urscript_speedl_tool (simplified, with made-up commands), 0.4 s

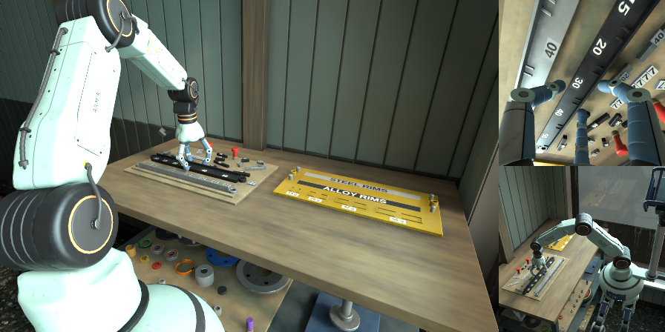R -192 380 903, 4 100 7, 49 -8 87, 57, tips 0 -37 146, 31 18 146, -31 18 146. Base. Camera 414, 0 40 92, 100 0 0

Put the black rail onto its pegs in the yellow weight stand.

speedl(in_tool([0.001, 0.000, 0.015, -0.02, 0.00, 0.02]), a=5)
rq_move(152)
set_thumb([0.000, 0.000, 0.000])
set_index([0.000, 0.000, 0.000])
set_middle([0.000, 0.000, 0.000])
set_base([0.000, 0.000, 0.000])
